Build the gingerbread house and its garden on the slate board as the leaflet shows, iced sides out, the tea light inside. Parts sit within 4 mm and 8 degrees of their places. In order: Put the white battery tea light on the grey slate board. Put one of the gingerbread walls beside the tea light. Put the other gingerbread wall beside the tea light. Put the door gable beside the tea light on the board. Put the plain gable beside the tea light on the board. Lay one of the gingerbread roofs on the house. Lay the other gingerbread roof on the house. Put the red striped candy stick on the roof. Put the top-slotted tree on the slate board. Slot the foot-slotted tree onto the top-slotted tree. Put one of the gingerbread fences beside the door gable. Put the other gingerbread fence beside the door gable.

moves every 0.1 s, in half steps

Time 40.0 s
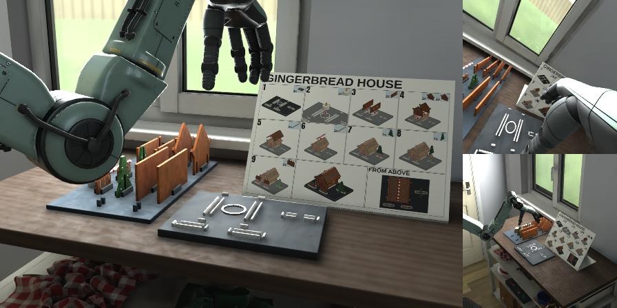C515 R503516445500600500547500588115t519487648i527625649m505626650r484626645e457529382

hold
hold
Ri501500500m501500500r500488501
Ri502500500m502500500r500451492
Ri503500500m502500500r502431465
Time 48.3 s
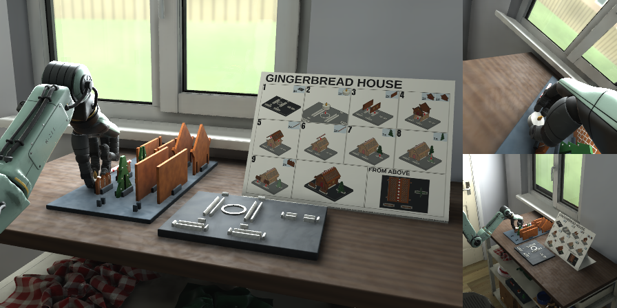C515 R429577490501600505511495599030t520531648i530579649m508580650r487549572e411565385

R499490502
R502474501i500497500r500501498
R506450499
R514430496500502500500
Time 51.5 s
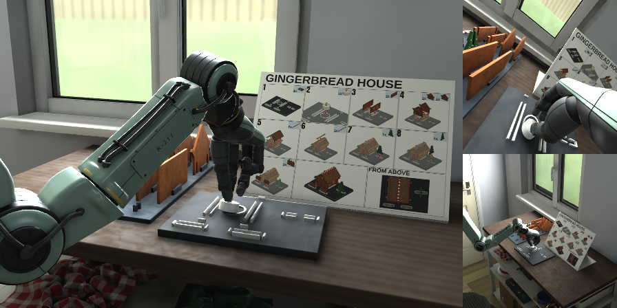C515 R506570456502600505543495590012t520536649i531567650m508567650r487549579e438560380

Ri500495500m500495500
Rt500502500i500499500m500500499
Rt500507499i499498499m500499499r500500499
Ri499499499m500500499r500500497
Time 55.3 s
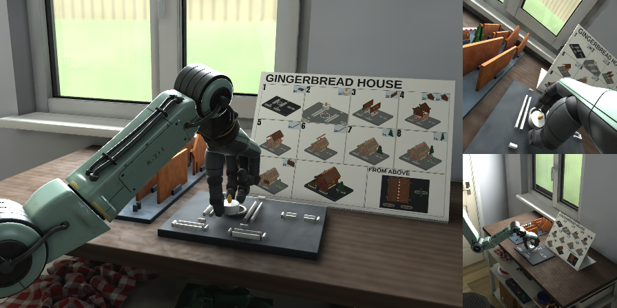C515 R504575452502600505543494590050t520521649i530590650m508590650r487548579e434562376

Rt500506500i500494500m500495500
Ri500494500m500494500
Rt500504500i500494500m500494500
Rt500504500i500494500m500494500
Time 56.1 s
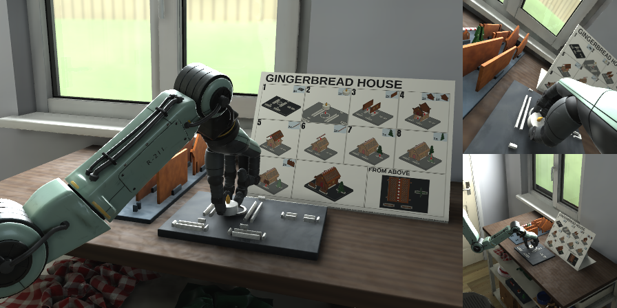C515 R504575452502600505543494590031t520528649i531578650m508579650r487548579e434562376

Rt501514497i499495498m500496498r500500496
Rm500494498
Rt501513497i499493498r500500496
Rm499493498r500500497
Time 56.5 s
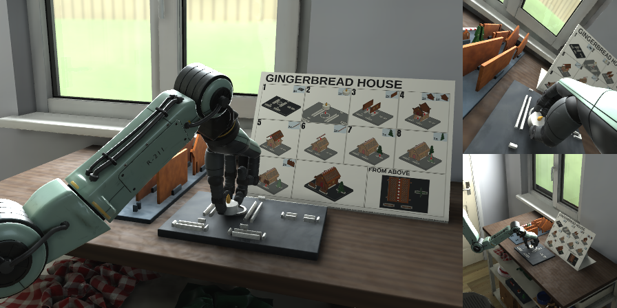C515 R504575452502600505543494590029t520530648i531578650m508580650r487548574e434562376

Rr500500497
Rr500501497
R500498500
R502494501i499494499r500501497
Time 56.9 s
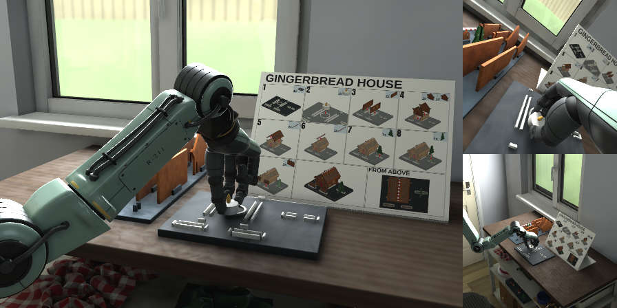C515 R504574452502600505543494590029t520530648i531578650m508579650r487549571e434562376

R505490507
R507490513r500501498
R509492515
R508494512r500502499
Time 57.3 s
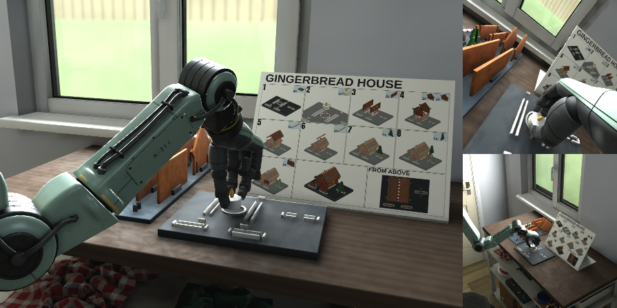C515 R505573454502600505543495590029t520530648i531578650m508579650r487550568e436561378

R505496509
R502498504
hold
hold
R500500500501500498500
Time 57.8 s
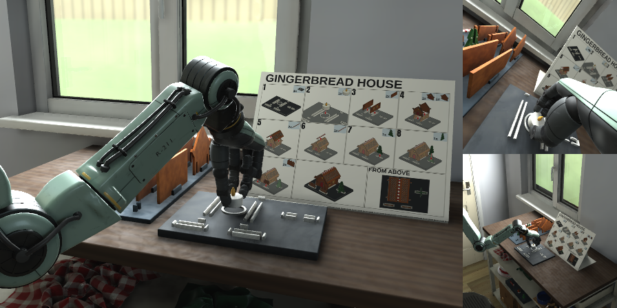C515 R506572455502600505543495590029t520530648i531578650m508579650r487552568e437561379

R502502501504500498500
R502506501504500498500
R500510500504500498500
R500512500506500499500
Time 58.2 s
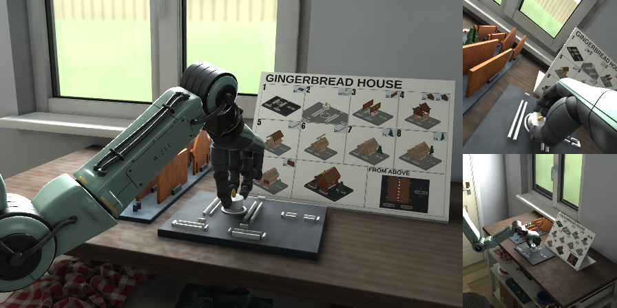C515 R506573455503600508543492590029t520530648i531578650m508579650r487552568e436562377

R500510500
R500508500
hold
R500502500
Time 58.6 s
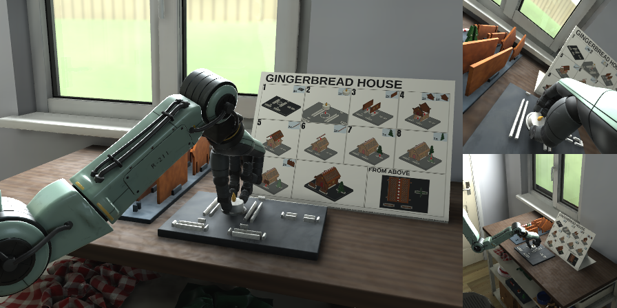C515 R506575455503599510543490590029t520530648i531578650m508579650r487552568e435562376

hold
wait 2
Rt500506499i499497499m500497499
Rt500501500i500499500m500499500
Rt500499500i500501500m500501500
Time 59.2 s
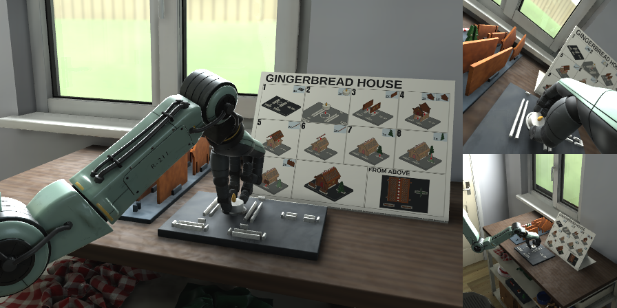C515 R506575455503599510543490590030t520529649i531578650m508580650r487552568e434562376

hold
Rt500499500i500501500m500501500
Ri500501500m500501500
Rt500495500i500505500m500506500r500500501
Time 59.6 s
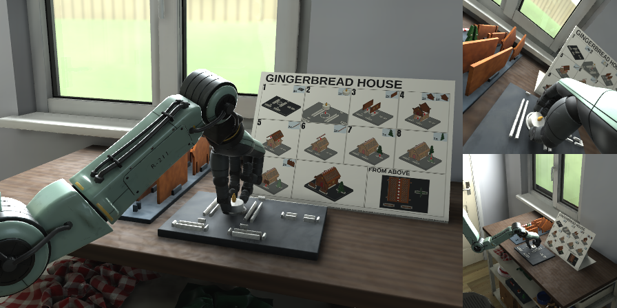C515 R506575455503599510543490590033t520528649i531580650m508581650r487552568e434562376

Rt500493500i500510500m500509500r500498505
Rr500497508
Rt500498500r500497508
Rt500501500r500499506
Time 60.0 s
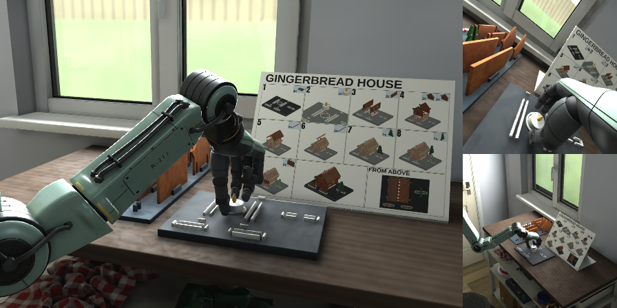C515 R506575455503599510543490590048t519522649i531589650m508590650r487549574e434562376

Rt500501500m501500500
Rr500500502
hold
Rr500500501
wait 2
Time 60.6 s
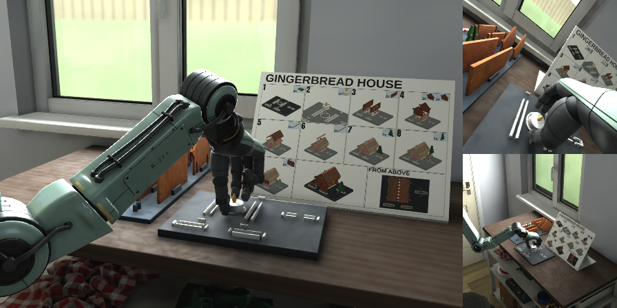C515 R506575455503599510543490590048t519522649i531590650m509590650r487548580e434562376

R500492500
R500484500
R497472503502502501500
R494462508502504501500
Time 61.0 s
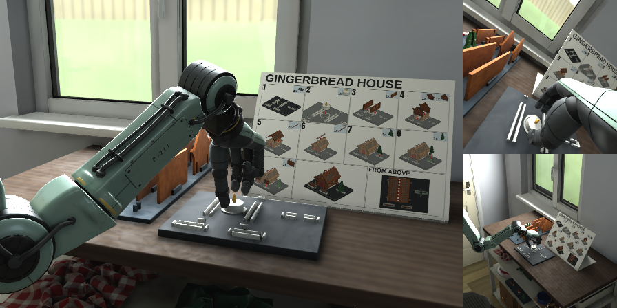C515 R506571456503599510544489589048t519522649i531590650m509590650r487548580e436562377

R484456520506512499500
R474456533510520500500
R462460544512526502500
R456464552512530502500
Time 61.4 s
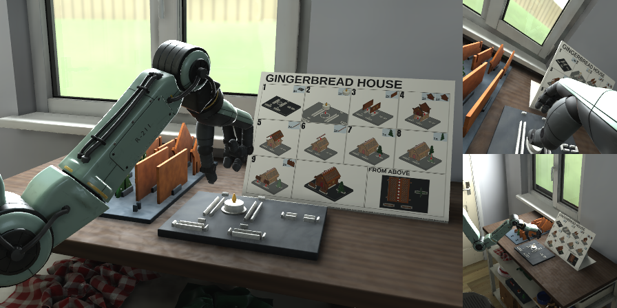C515 R499561464505598517559484579048t519522649i531590650m509590650r487548580e433561380

R453470555513532500500
R453474555514534501500
R453476555514534501500
R453478555512532502500
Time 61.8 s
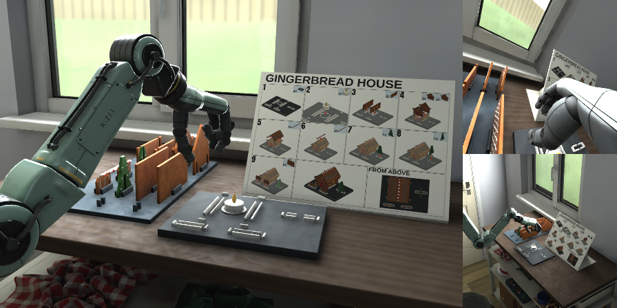C515 R489555477509596525577477559048t519522649i531590650m509590650r487548580e426562385

R455482556510532500500
R454486558510534500500
R451490558510534500500
R452492556510534500500
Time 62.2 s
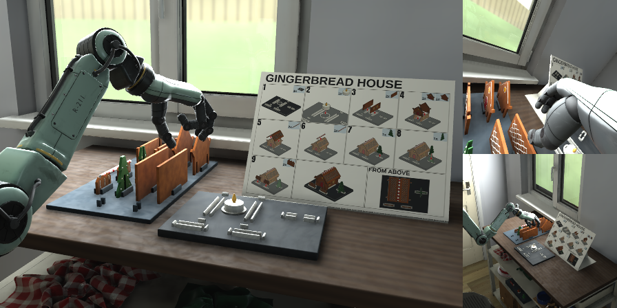C515 R479552490516594530590474535048t519522649i531590650m509590650r487548580e420560394

R454496558508534499500
R452500559508534499500
R449504559508534499500
R448506561508534499500
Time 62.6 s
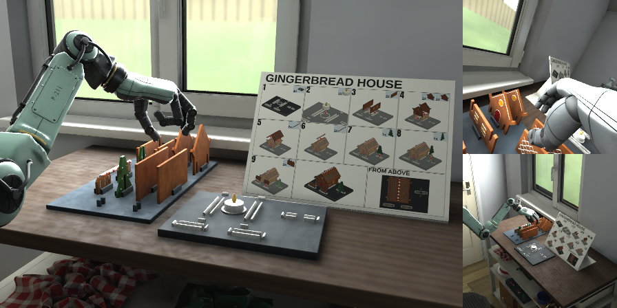C515 R469552501523592530595472511048t519522649i531590650m509590650r487548580e413555405

R447508563507534498500
R447512563505534497500
R451514558505530497500
R457516553504526498500
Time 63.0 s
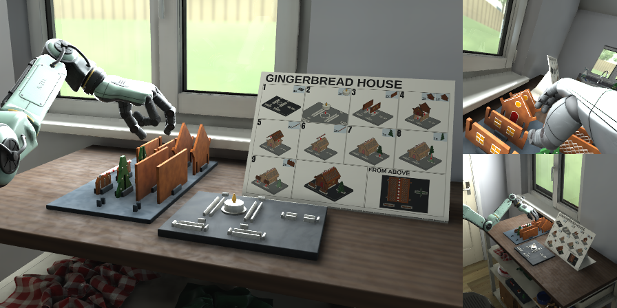C515 R458555515534590528594470485048t519522649i531590650m509590650r487548580e406546419

R461516548504524498500
R465514544504520498500
R467514540501518498500
R474512533501514498500
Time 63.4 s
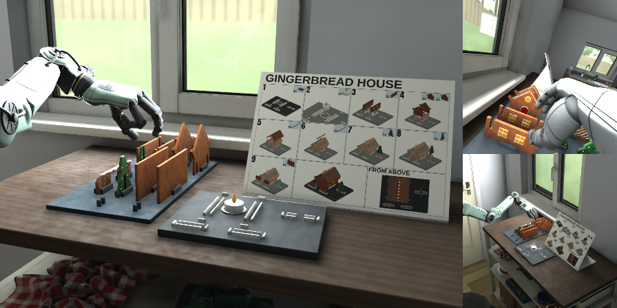C515 R450558524540589523589468468048t519522649i531590650m509590650r487548580e401533432

R478508524503510500500
R488506511502506501500
hold
R500500500
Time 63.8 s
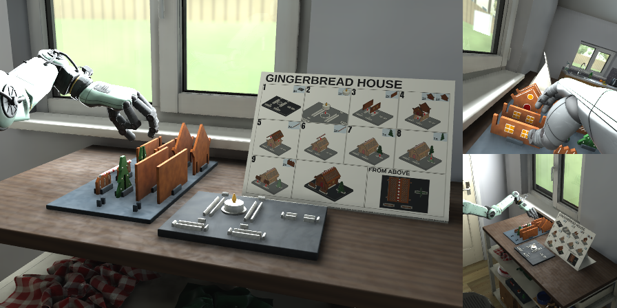C515 R447559528542588522587468463048t519522649i531590650m509590650r487548580e399527437

hold
Ri500498500m500499500
R502502501t500504500i500495500m500495500
R502508504498500499500t500507500i500492500m500492500
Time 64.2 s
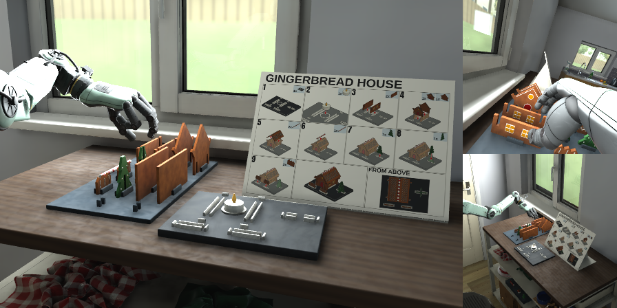C515 R448560528541588522587468463042t520525649i531586650m509587650r487548580e399527437

R502514507t500510500i500490500m500490500
R502520510t500511500i500493500m500490500
R503524513498500499500t500509500i500493499
R502524510t500503500m500496499
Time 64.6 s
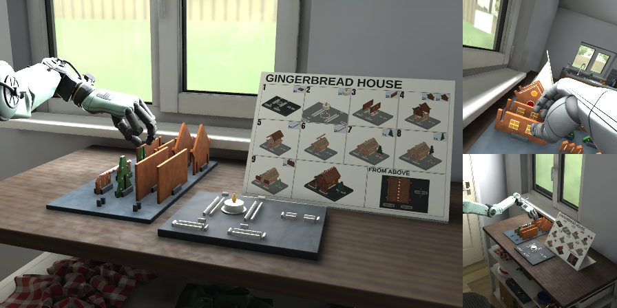C515 R448565530543588521587467464020t520537649i531576650m509576650r487548580e399524439

R502522510t500499500i500499500
R502520507t500502499i499498500m500497499r500500499
R502516504t500501500i500499500m500499500r500500501
R502510504t500502500r500499500
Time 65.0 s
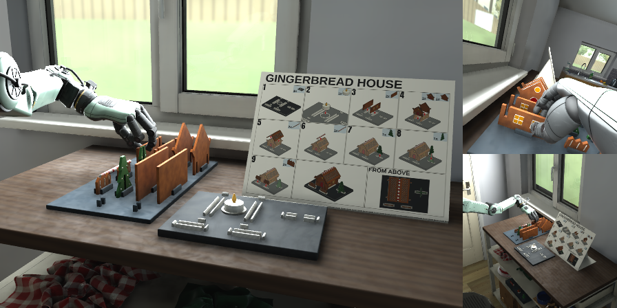C515 R449569532543588521587467464017t520537648i531574650m509573649r487548580e400520441

R500504503t500506499i500497499m499498499r500500498
R500502500t499500500i500501500m499500500r500500499
Rt500499501i500501501m500501501r500500501
hold
hold
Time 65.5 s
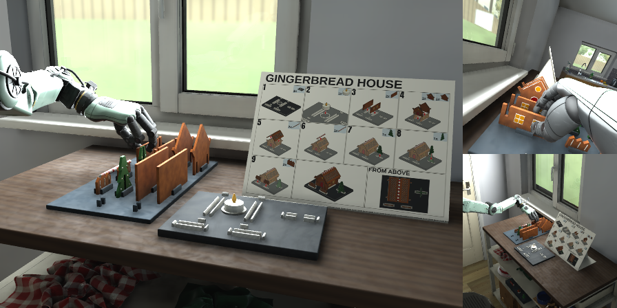C515 R449569532542588521587467464017t519538649i531574650m508574650r487548580e400519442

Rt500504500i500496500m500496500
Rt500507500i500493500m500495500
Ri500493500m500494500
Rt500506500i500493500m500494500
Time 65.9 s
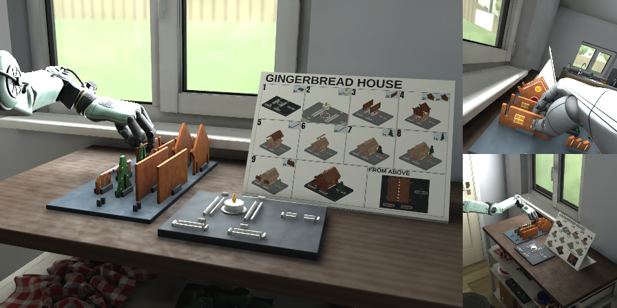C515 R449569532542588521587467464005t520544649i531568651m508568650r487548580e400520442

Rt500501499i500493499m500494499
Rt500505498i499496498m500498498
Rt501513495i498495497m499497497r500501497
Rt502521493i498494497m499495497r500500496
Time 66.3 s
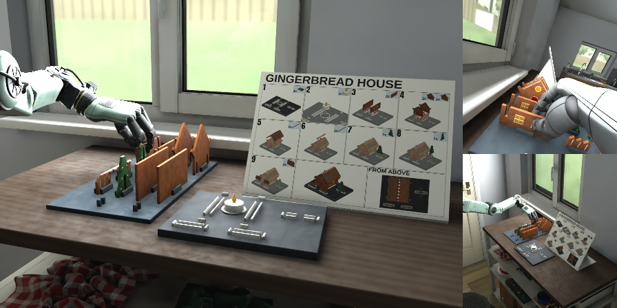C515 R449569532542588521587467464002t519545648i531565650m508567649r487549578e400520442

Ri498492497m499493497
Rr500500497
Rr500500497
Rr500500497
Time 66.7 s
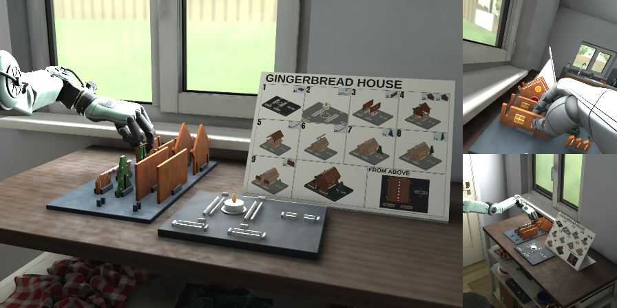C515 R449569532542588521587467464001t519546648i530566650m508567649r487548574e400520442

Rr500501497
R500496500r500501497
R497490500
R492478501r500501497
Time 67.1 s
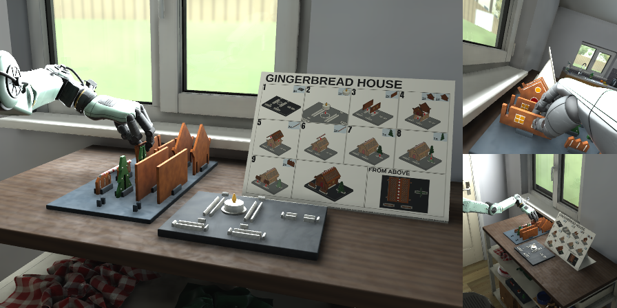C515 R448568532542588521587467464001t519546648i530566650m507567649r487549571e400520442

R485464503
R486446499
R490428490r500502498
R502430476500500503500
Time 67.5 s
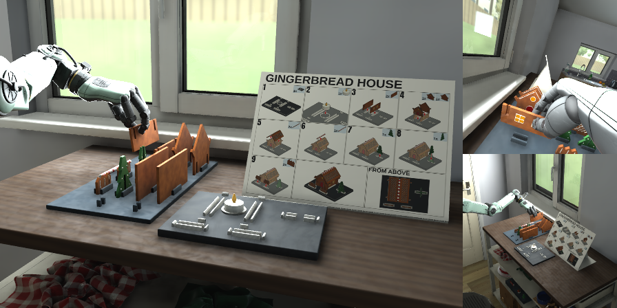C515 R446554531542588521587467464001t519546648i530566650m507567649r487551568e398522440

R516440464501500506500
R526450455499502507500
R534456448501502508500
R541460443501500511500
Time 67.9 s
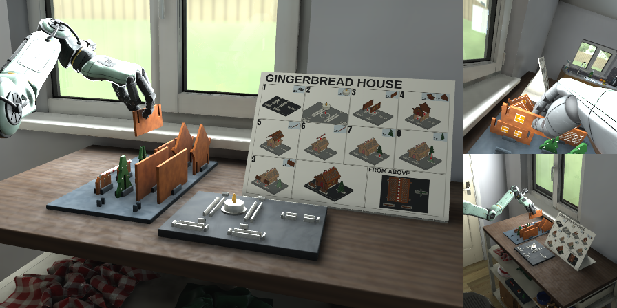C515 R451544520536591522589474463001t519546648i530566650m507567649r487552567e402530435

R543464437501500511500
R549470429503498513500
R553478422503496513500
R557490417504496511500
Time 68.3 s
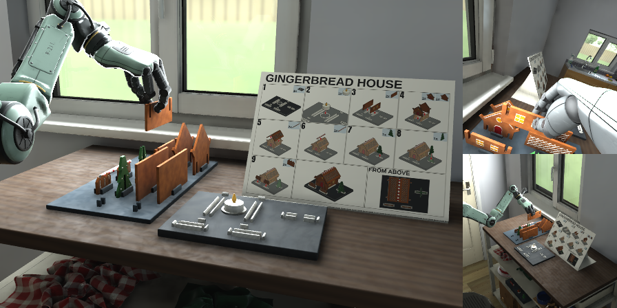C515 R462538504526593525592484466001t519546648i530566650m507567649r487552567e409538427

R559500414505494507500
R559512411505494504500
R558522413502496501500
R555532416
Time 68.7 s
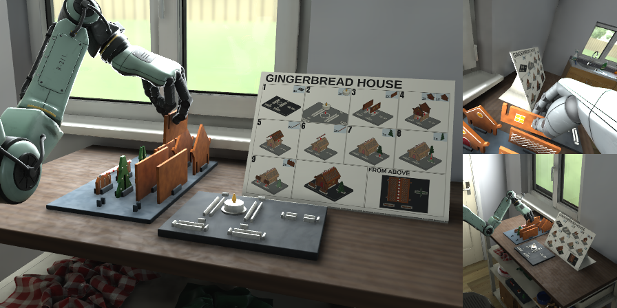C515 R473540487522593529594488469001t519546648i530566650m507567649r487552567e417549413

R553540419
R550548422500502500500
R549552424
R547554425
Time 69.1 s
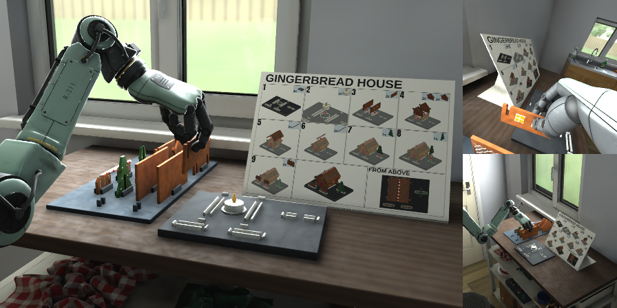C515 R486552467522593529594488469001t519546648i530566650m507567649r487552567e420559397

R544552430
R537544438
R530534450
R520524465
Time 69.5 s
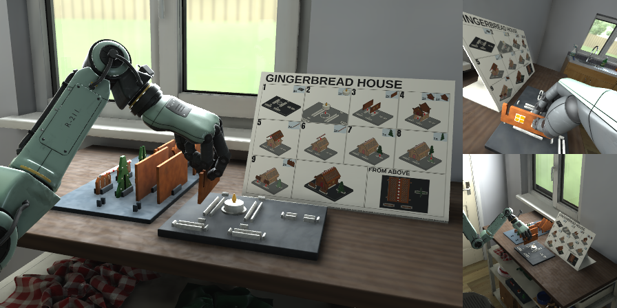C515 R494561455522593529594488469001t519546648i530566650m507567649r487552567e419564384

R512514479
R506504489
hold
hold
hold
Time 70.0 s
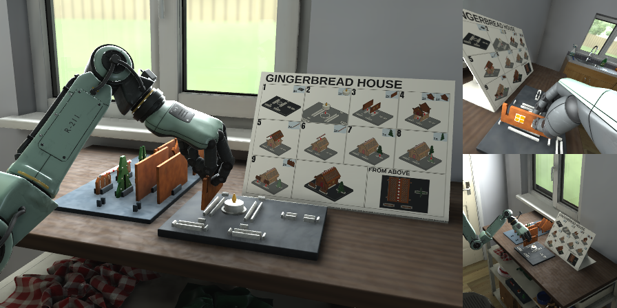C515 R495562453522593529594488469001t519546648i530566650m507567649r487552567e419565381

R499500502498502499500
R499502502498502496500
R497504503498504493500
R497506503499506492500
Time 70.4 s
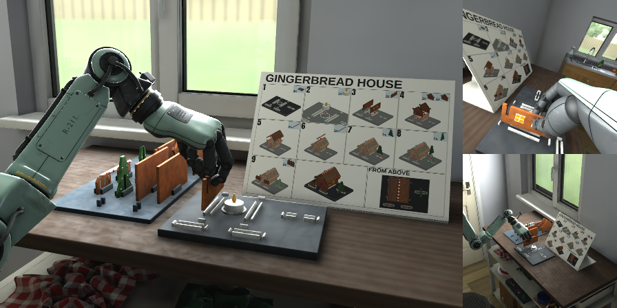C515 R495562453524593528593485467001t519546648i530566650m507567649r487552567e418565381

R499510502502506494500
R498514499503504497500
R498516499503502497500
R498514499
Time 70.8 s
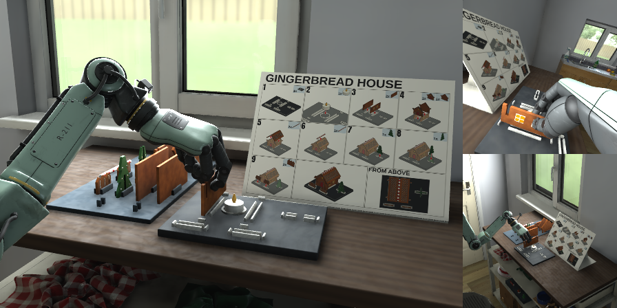C515 R495565453529591528591482464001t519546648i530566650m507567649r487552567e416566379

R500510497
R500506497
R500506500499500502500
R500504503496500502500
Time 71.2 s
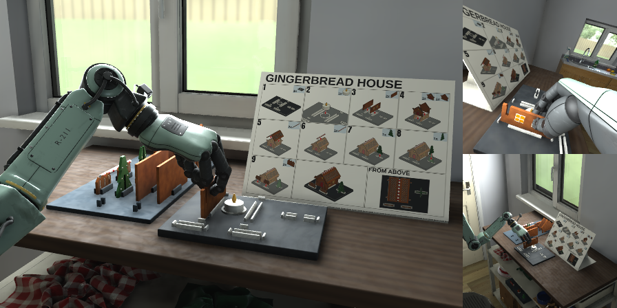C515 R495567453529592528591482464001t519546648i530566650m507567649r487552567e415566378

R500502503496500502500
R500502503496500502500
hold
hold
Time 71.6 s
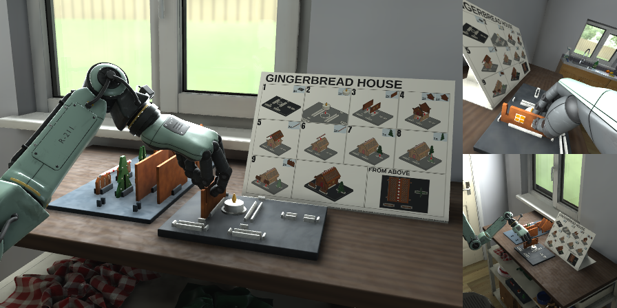C515 R495568453528593525592482464001t519546648i530566650m507567649r487552567e416566380

hold
Rt501509497i499495498m500496498
Rt501500500i500499500m500499500
Rt500499500i500501500m500501500
hold
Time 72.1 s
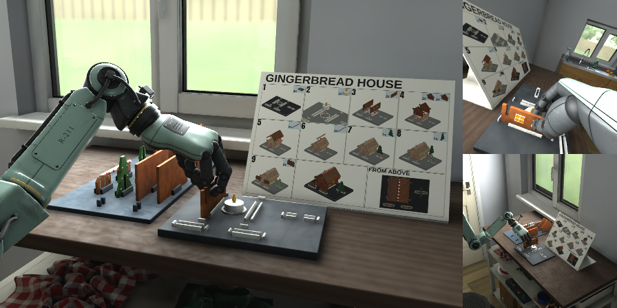C515 R495568453528593525592482464004t519543649i531567650m508567650r487552567e416566380

Rt500500499i500501500m500501500
Ri500502500m500502500
Rt500496500i500506500m500505500r500500501
Rt500495500i500506500m500505500r500498505
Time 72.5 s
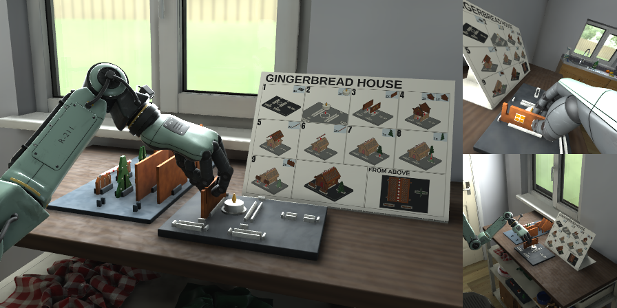C515 R495568453528593525592482464008t519543648i530569650m508570650r487552567e416566380

Rr500498506
Rr500499506
Rr500499506
Rr500499506
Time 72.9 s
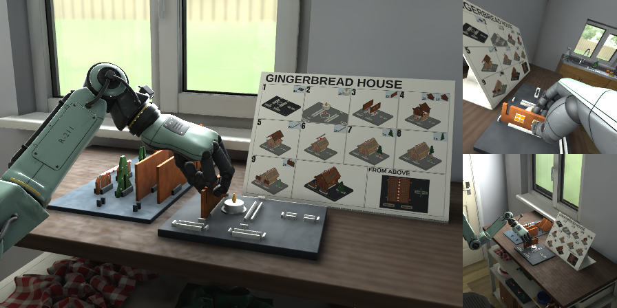C515 R495568453528593525592482464015t519539648i531573650m508573650r487549576e416566380

Rr500499504
Rr500499502
hold
R501498498
R500492497
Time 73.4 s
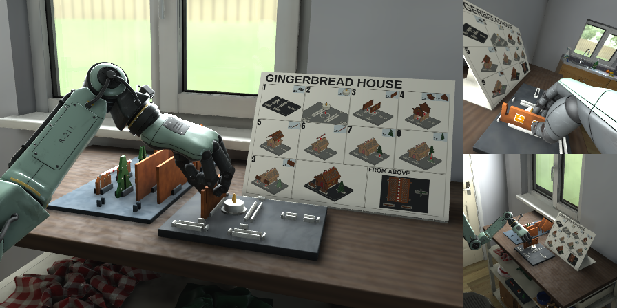C515 R495568453528593525592482464015t519539648i531573650m508573650r487548579e416566380

R498482493
R498470490
R498462490
R498458490
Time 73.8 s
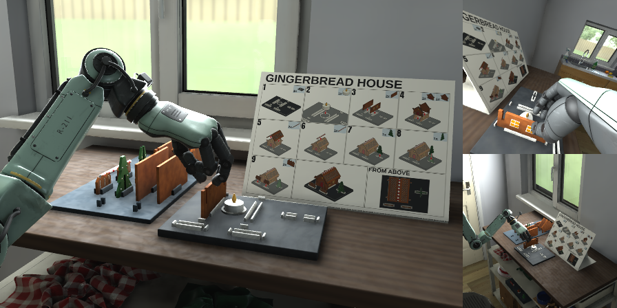C515 R495561451528593525592482464016t519539648i531573650m508573650r487548579e417565381

R499460494
R500470497
R500482500
R500492500
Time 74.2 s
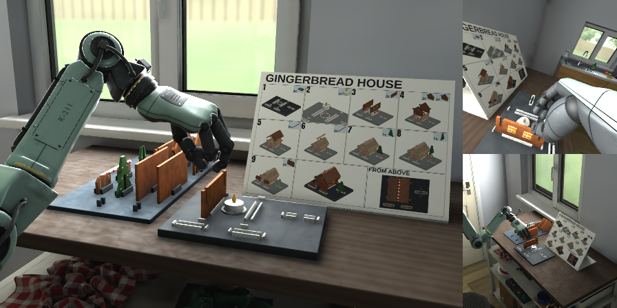C515 R495555450528593525592482464016t519539648i531573650m508573650r487548579e419564384

hold
hold
R500496500
R500486500e500484500
R500470500e501468498
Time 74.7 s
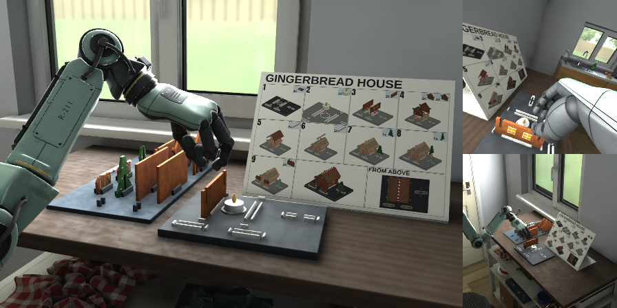C515 R495554450528593525592482464016t519539648i531573650m508573650r487548579e419563384

R500456500e502458501
R498448499e505456507
R500454500e502458504
R500460500e502460501
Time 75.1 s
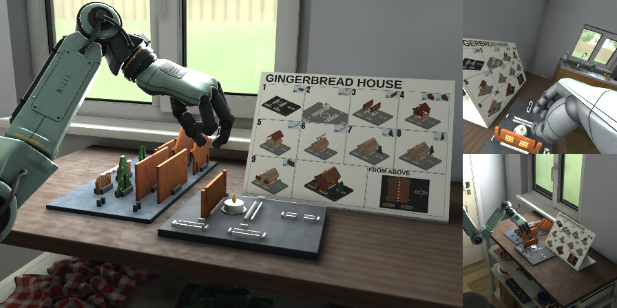C515 R494544450528593525592482464016t519539648i531573650m508573650r487548579e419553385

R500462500e500462500
R500462500e500462500
R500462500e500460500
R500464500e500460497
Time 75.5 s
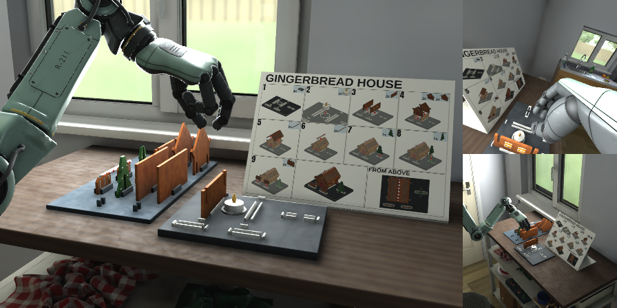C515 R495534450528593525592482464016t519539648i531573650m508573650r487548579e419544385

R500470500e498462493
R500484500e498476493
hold
hold
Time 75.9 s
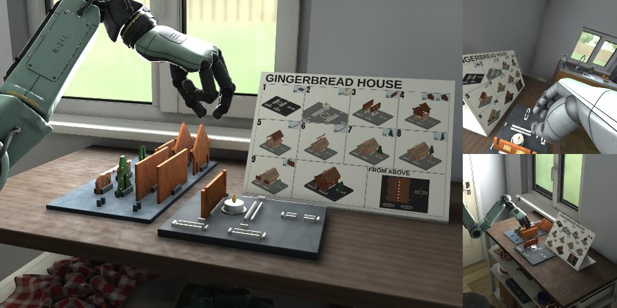C515 R495530450528593525592482464016t519539648i531573650m508573650r487548579e419539384

hold
hold
R497500503499494502500
R495502509497488500500
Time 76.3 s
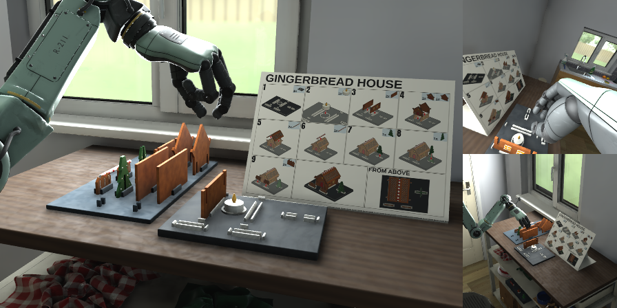C515 R494530451527593525592482466016t519539648i531573650m508573650r487548579e419539384

R492506519496478499500
R489508527493470499500
R487506528491468498500
R486506530490466497500
